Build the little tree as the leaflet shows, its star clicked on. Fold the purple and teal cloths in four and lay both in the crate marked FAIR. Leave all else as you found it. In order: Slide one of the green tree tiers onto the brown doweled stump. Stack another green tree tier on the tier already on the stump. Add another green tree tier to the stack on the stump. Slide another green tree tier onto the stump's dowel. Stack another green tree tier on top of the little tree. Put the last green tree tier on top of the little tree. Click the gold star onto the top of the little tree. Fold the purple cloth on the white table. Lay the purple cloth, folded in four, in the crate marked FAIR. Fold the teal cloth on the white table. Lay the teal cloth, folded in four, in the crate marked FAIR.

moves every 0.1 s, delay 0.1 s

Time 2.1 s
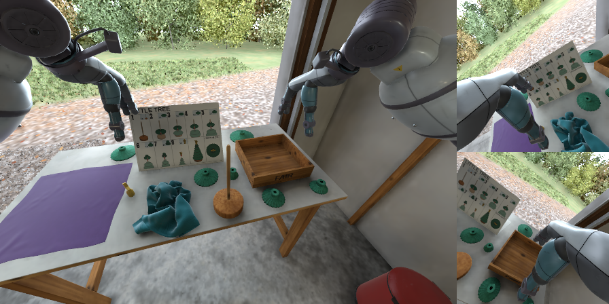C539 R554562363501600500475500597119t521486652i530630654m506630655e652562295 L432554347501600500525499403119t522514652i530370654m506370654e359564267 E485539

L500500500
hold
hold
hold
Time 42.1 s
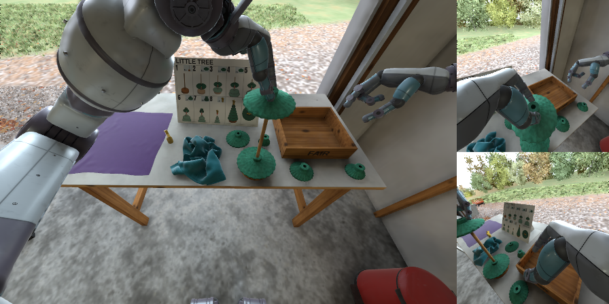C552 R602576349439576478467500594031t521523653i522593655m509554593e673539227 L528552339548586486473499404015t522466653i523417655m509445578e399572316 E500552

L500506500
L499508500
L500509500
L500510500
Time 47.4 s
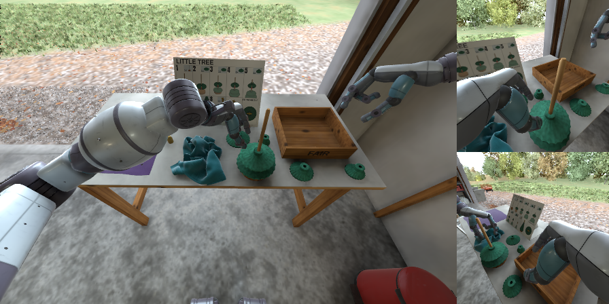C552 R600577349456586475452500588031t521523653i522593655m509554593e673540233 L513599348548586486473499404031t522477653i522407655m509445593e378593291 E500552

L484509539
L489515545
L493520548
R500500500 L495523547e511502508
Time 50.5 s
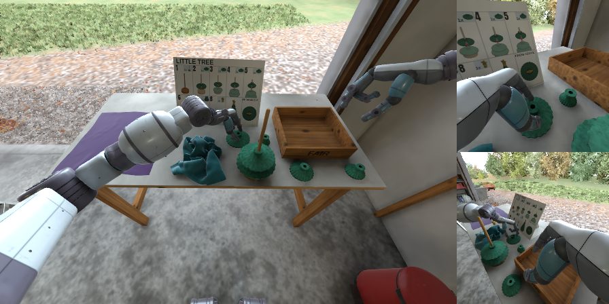C552 R599576349456586475451500587031t521523653i522593655m509554593e673540234 L513631380549586486473500404020t522471653i523415655m509445593e388603292 E500552

Lt500489500i501508500
L500501500500500501500t500495499i501508499
L500502500t500498499i501506499
Lt500495498i501509497m500500498
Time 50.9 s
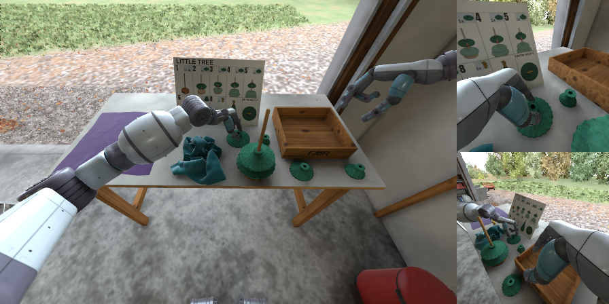C552 R600576349456586475451500587031t521523653i522593655m509554593e673541234 L513631380548586486473500404015t522467654i523418656m509445593e388603293 E500552

Lt500490497i501511497m500501496
Lt500489497
L500500500t501488498m500500496e498496501
L500496500t501489498m500500496
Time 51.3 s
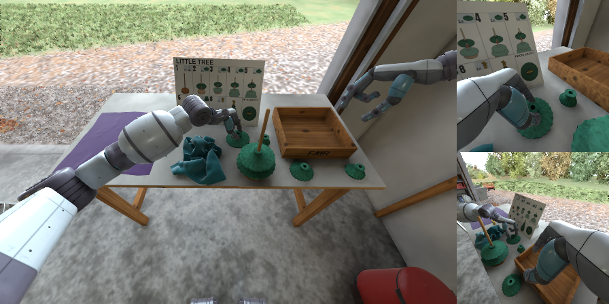C552 R600576349456586475451500587031t521523653i522593655m509554593e673541234 L513631380548587486473500404014t521467653i523420655m509446588e388603293 E500552

L500491500m500500496
L500485500t501493498i501507498m500500496
L500483500t501495499i501505499m500500496
L500486500t501494499m500499497
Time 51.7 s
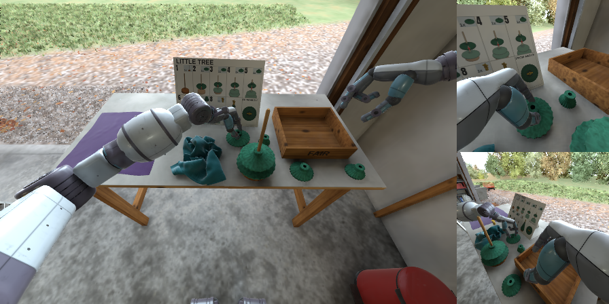C552 R599576349456586475451500587031t521523653i522593655m509554593e673541234 L513627380548587486473500404014t521467653i523420655m509446584e388601294 E500552

L500492500t501493499i501506499
L500496500t501492498i501507498
Lt501491498i501508498m500500499
Lt501490498i501509498m500499498
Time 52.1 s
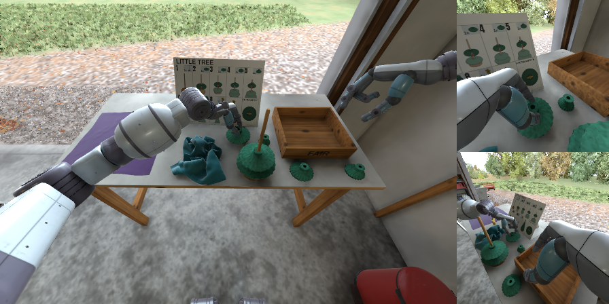C552 R599576349456586475451500587031t521523653i522593655m509554593e673541234 L513624380548587486473499404014t522467653i523419655m509445580e387600295 E500552

Lt501489498i501510498
L500499500
L499493497i501511497m500500499
L498486493
L497478488
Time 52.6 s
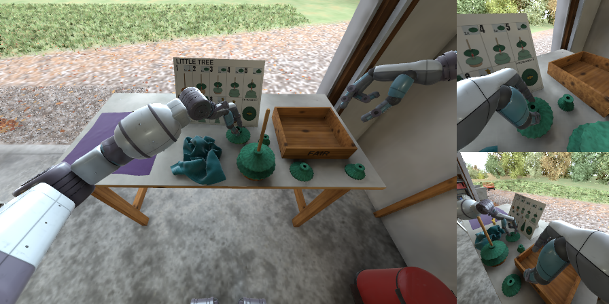C552 R599576349456586475451500587031t521523653i522593655m509554593e673541234 L513622379548587486473499404014t522467654i523420655m509444579e387599294 E500552

L497473484
L495465481e488486501
L494460478e486483501
L494456476e486482502
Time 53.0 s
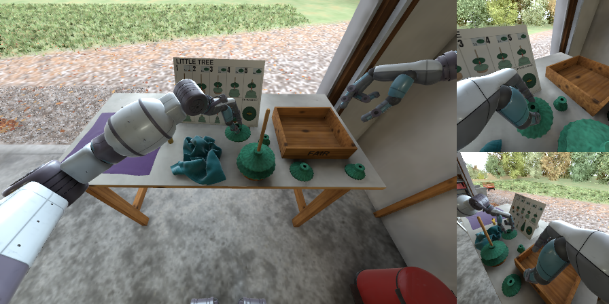C552 R599576349456586475451500587031t521523653i522593655m509554593e673540234 L511611373548587487473500404014t522467654i523420655m509444579e382594294 E500552

L494454474e488482503
L494453474e489480504
L494452474e490479504
L494452474e491479505
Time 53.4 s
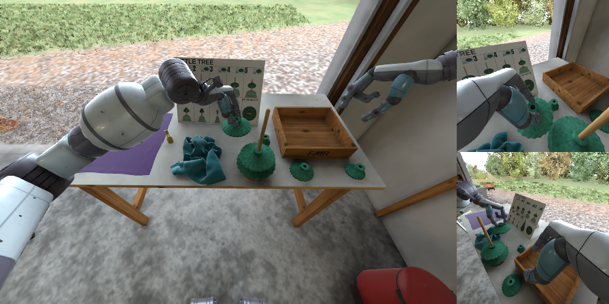C552 R600576349456586475451500587031t521523653i522593655m509554593e673540234 L509592362548587487473500404014t522467654i523420655m509444579e378587296 E500552

L494452474e492478506
L494453474e493477507
R500500500 L493452474e494476507
L494455475e495477507
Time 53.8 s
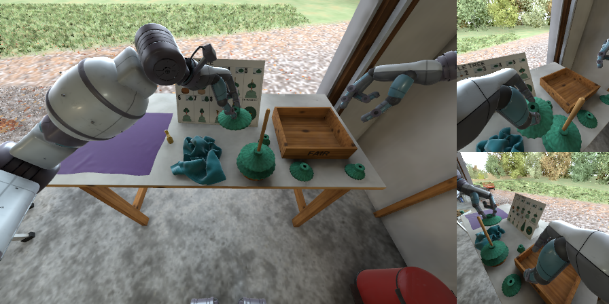C552 R599576349456586475451500587031t521523653i522593655m509554593e673541234 L506574352548587487473500404014t522467654i523420655m509444579e375578298 E500552

L494456477e497477508
L495462480e497479507
L496468482e498482506
L498475487e499485505
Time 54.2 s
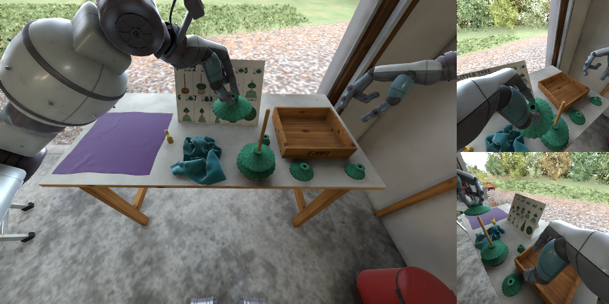C552 R599576349456586475451500587031t521523653i522593655m509554593e673541234 L503556342548587486473500404014t522467654i523420655m509444579e373569301 E500552

L498481490
L499489494
hold
hold
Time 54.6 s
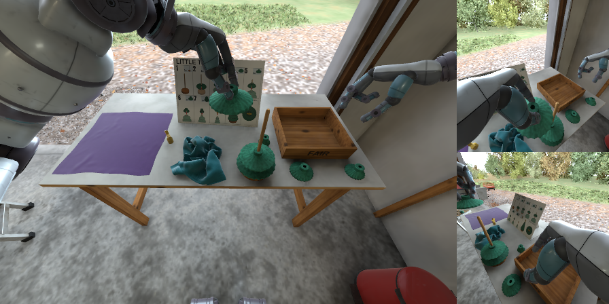C552 R599577349456586475451500587031t521523653i522593655m509554593e673541234 L503551339548587486473499404014t522467654i523420655m509444579e373566302 E500552

hold
L506500500
L514500500
L524501500t502490498i501510498
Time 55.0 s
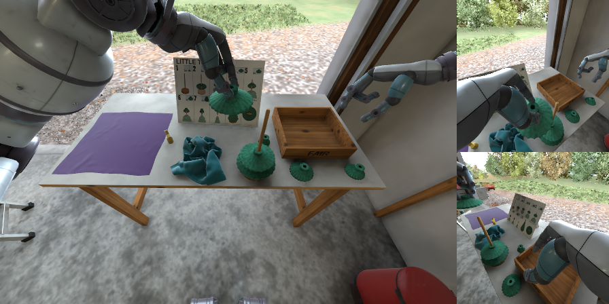C552 R600576349456586475451500587031t521523653i522593655m509554593e673541234 L505551339548587486473499404014t522467654i523420655m509444579e376567303 E500552

L530501500
L534501499
L534501498
L533501498
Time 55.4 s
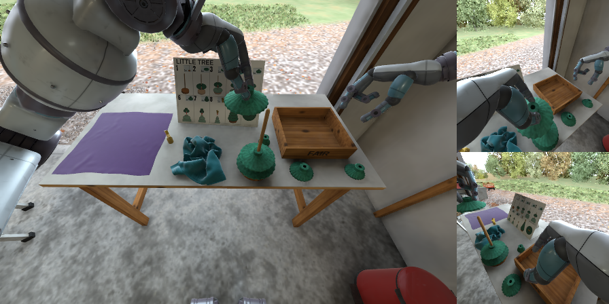C552 R599577349456586475451500587031t521523653i522593655m509554593e673541234 L518552339548587486473499404014t522467654i523420655m509444579e387567311 E500552

L530501499
L523501500
L515503499
L506503500
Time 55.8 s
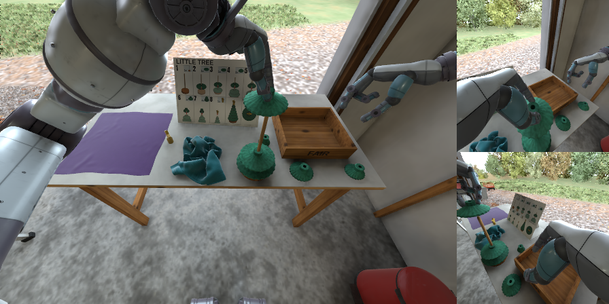C552 R599577349456586475451500587031t521523653i522593655m509554593e672541234 L528552339547587486473499404014t522467654i523420655m509444579e396567316 E500552

L501504500e497502499
L499506500500500499500e495503497
L500508499
L500510500
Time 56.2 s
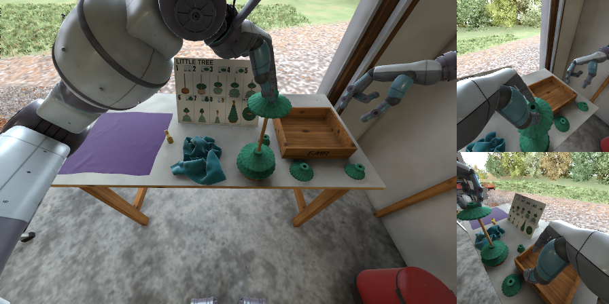C552 R600576349456586475451500587031t521523653i522593655m509554593e673541234 L528554339548586486473499404014t522467654i523420655m509444579e395568316 E500552

L500510500
L500508500
L500506500
hold
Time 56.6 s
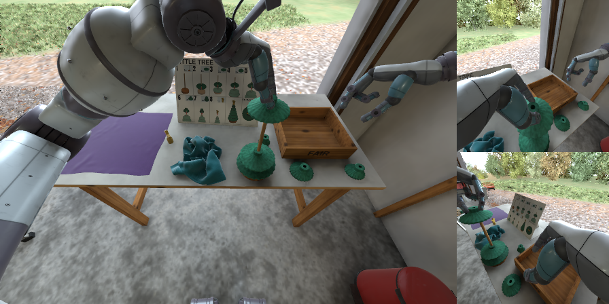C552 R599576349456586475451500587031t521523653i522593655m509554593e673541234 L528558339548586486473499404014t522467654i523420655m509444579e394570315 E500552

hold
hold
L500504499
L500508499
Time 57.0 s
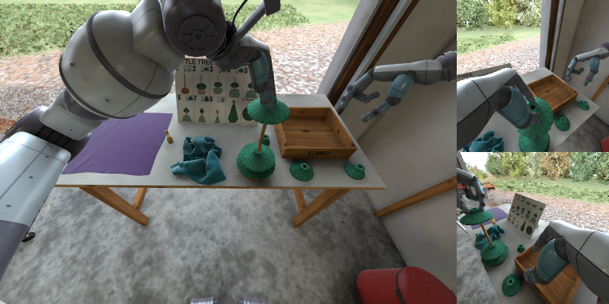C552 R599576349456586475451500587031t521523653i522593655m509554593e673541234 L528559339548586486473499404014t522467654i523420655m509444579e394571314 E500552

L500517499t501489497
L500524500
L500535500
L499542500e491524485
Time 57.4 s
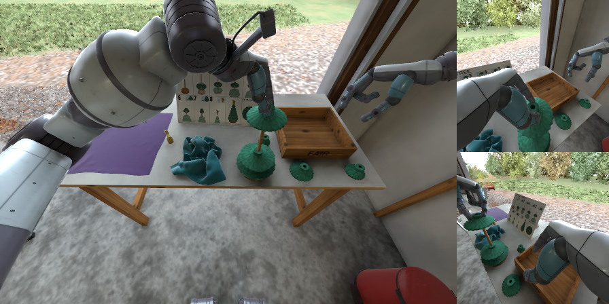C552 R599576349456586475451500587031t521523653i522593655m509554593e673541234 L528570339548586486473499404014t522466653i523419656m509444579e393577311 E500552

L499547499e490526483
L499549499e490526482
L500549499e492527481
L500547499e493524481
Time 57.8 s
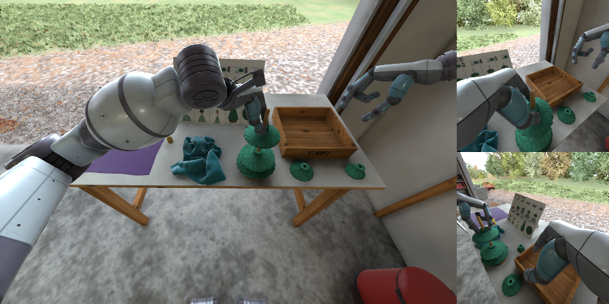C552 R599576349456586475451500587031t521523653i522593655m509554593e673540234 L528587338548586486473499404014t522466653i523419656m509444579e389587304 E500552

L500539499e494520484
L499531500e495515488
L500519500
L500511500t501492499i501508498
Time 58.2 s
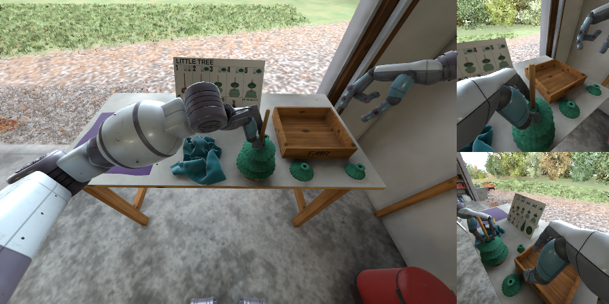C552 R599576349456586475451500587031t521523653i522593655m509554593e673540234 L528600338548586486473499404014t522466653i523419656m509444579e387593299 E500552

Lt500497499i500503499
Lt500501500i500499500
hold
Li500499500
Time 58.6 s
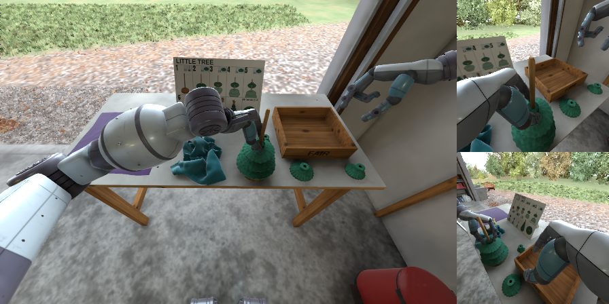C552 R599576349456586475451500587031t521523653i522593655m509554593e673540234 L528601338548586486473499404016t522468653i523418656m509444579e387594299 E500552

Lt500501500i500499500
Lt500503500i499497500
Lt500507500i499492499m500501504
Lt500509500i499491499m500500507
Lt500508500i499492499m500500507
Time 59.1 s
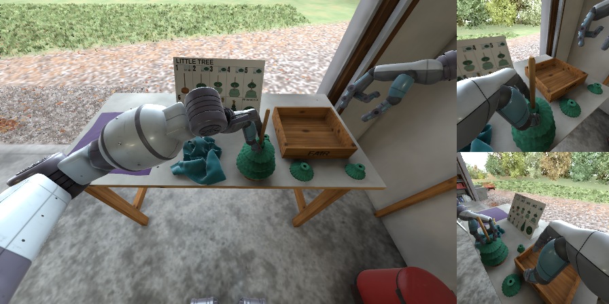C552 R599576349456586475451500587031t521523653i522593655m509554593e673540234 L528601338548586486473499404026t522474653i522410655m509445583e387594299 E500552

Lt500504500i500496500m500500507
Lt500501500i500499500m500501506
Lm500501505
hold
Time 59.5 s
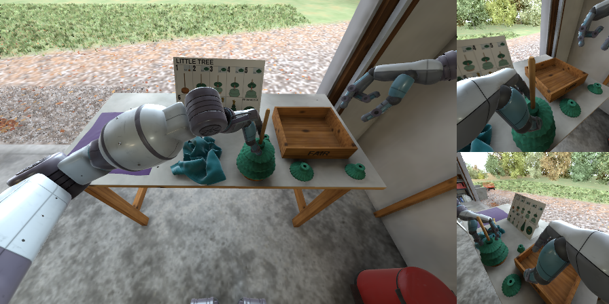C552 R599576349456586475451500587031t521523653i522593655m509554593e673540234 L528601338548586486473499404031t521478653i522406655m509446592e387594299 E500552

Lm500500502
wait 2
R498503499500497500500e500497503 L497495501
R495507499500494500500 L494489502
R492512499500490500500 L488483504
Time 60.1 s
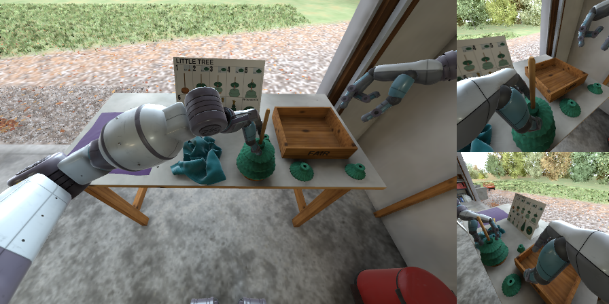C552 R599577349457586474448500585031t521523653i522593655m509554593e672540235 L527599339548586486473500404031t521478653i522406655m509446593e386593299 E500552

R489516498500487500500 L482481505
R487519497500484500500 L474477507
R485521497500482500500 L467475508500501500500
R484523497500481500500 L458477509500502499500
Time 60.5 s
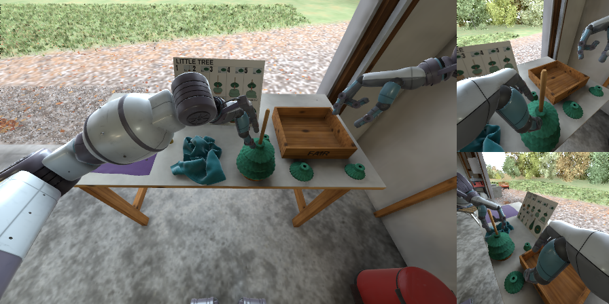C552 R594585347463586466431500573031t521523653i522593655m509554593e670544243 L518590341548586486473500404031t521478653i522406655m509446593e379587297 E500552

R483523497500481500500 L452482509499503499500e459478475
R483523496500481499500 L447487508499504498500e455478467
R483523496500481499500 L445490507499506498500
R484523496500480500500 L444493506498507498500
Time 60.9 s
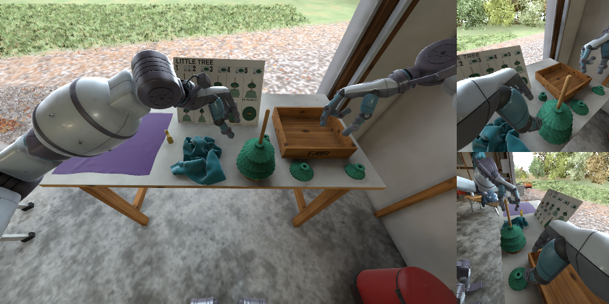C552 R589593345472587458416500555031t521523653i522593655m509554593e667549253 L500585344549586483469500405031t521478653i522406655m509446593e362578284 E500552

R484523496500480500500 L443495506498507498500
R484523497500480500500 L443496506498507497500
R483523496500481499500 L443496506498507497500
R483524496500482499500e485511527 L443496505498508497500
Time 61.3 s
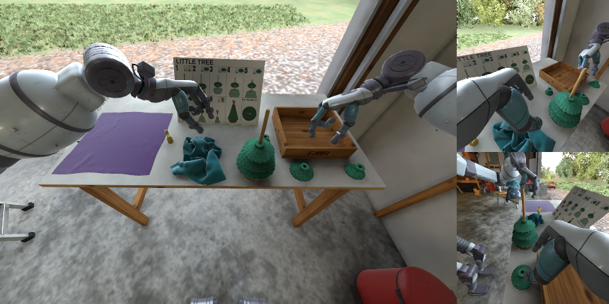C552 R582603343486587452404499526031t521523653i522593655m509554593e661556265 L474582346550583476458499409031t521478653i522406655m509446593e348572268 E500552

R485524496500483499500 L443496505498508498500
R488525497500485500500 L443495505498508498500
R490527497500488500500 L443495506498507498500
R494526498500492500500 L443496506498507497500e488487479
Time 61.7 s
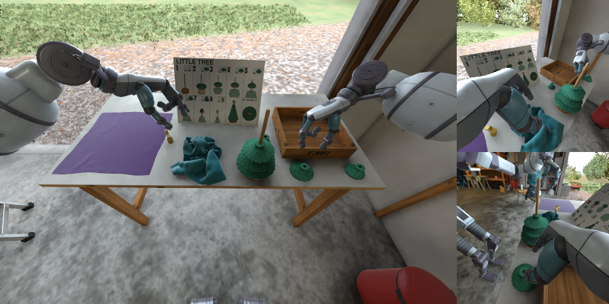C552 R578612342496587450400500508031t521523653i522593655m509554593e656561273 L454580348550581470450499414031t521478653i522406655m509446593e341566256 E500552

R496522499500495500500 L444496505498507497500
R498518500 L444495505498508498500
R499513500 L445496505498508498500
R500508500 L451497505498507498500
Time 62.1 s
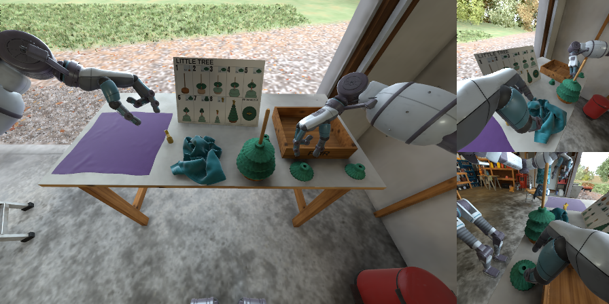C552 R576620341499586450400499501031t521523653i522593655m509554593e654564275 L431578350550578464441500419031t521478653i522406655m509446593e337562250 E500552

L458498504498506499500
L467497503498505500500
L476499503499503500500
L488499502499502500500
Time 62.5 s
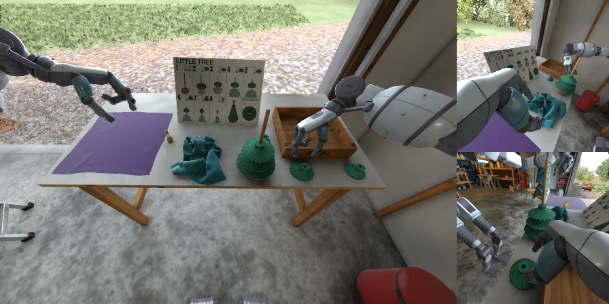C552 R576622341499587450400499501031t521523653i522593655m509554593e654564274 L415577351549576459436500423031t521478653i522406655m509446593e337562250 E500552

L496500501
hold
hold
hold
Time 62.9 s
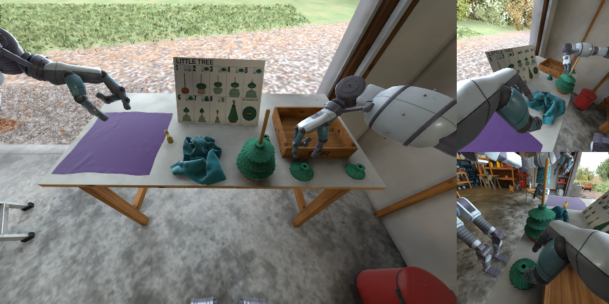C552 R576622341499587450400499501031t521523653i522593655m509554593e654564274 L413577351549576458435500424031t521478653i522406655m509446593e338563250 E500552

R501504497
R502509493e503498496
R503514490
R504516490
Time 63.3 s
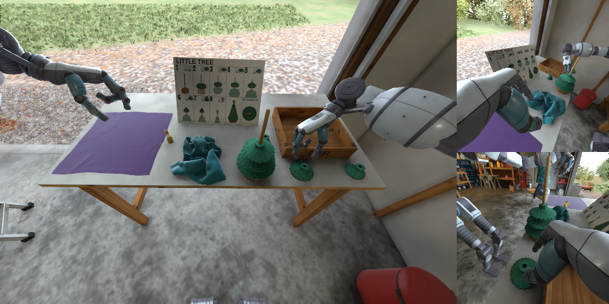C552 R577625339499587450400500501031t521523653i522593655m509554593e655564273 L413577351549576458435500424031t521478653i522406655m509446593e338563250 E500552

R502516490
R501514493
R500510495
R500508497
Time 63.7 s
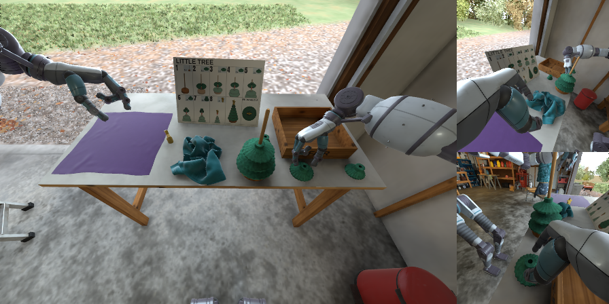C552 R578630336499587450400499501031t521523653i522593655m509554593e656566271 L413577351549576458435500424031t521478653i522406655m509446593e338563250 E500552

R500504498
hold
hold
Rt500502500i500497500
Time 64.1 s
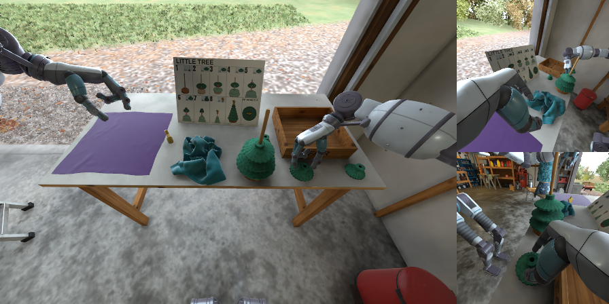C552 R578631335499587450400499501031t521523653i522593655m509554593e656566270 L413577351549576458435500424031t521478653i522406655m509446593e338563250 E500552

Rt500506500i500494500
Rt500509500i501491500
Rt500511500i501490500
Rt500511500i501489500
Rt500501500i500497500
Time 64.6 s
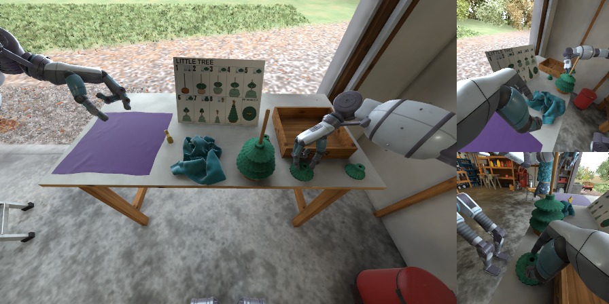C552 R578631335499587450400499501016t521533654i523583656m509554593e656566270 L413577351549576458435500424031t521478653i522406655m509446593e338563250 E500552

Rt501502499i501496499
Rt501506498i501493498m500500497
R500500500t501510497i501491497m500499496
R500496500m500500496
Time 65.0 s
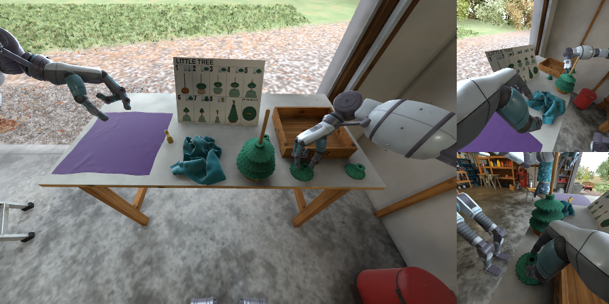C552 R578631335499587450400499501015t521533653i523582655m509554590e656566270 L413577351549576458435500424031t521478653i522406655m509446593e338563250 E500552

R500492500t501511498i502490498m500500496
R500487500m500500496
R500484500m500500496
R500485500
